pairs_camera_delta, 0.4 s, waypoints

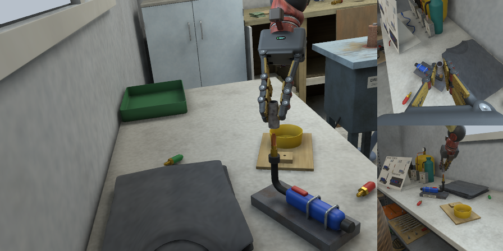R 167 -32 690, -21 91 -36, -91 -5 40, 19. Camera 1264, -12 -91 -40

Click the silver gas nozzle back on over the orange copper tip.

position x=+1 y=+17 z=+7 grip=-19
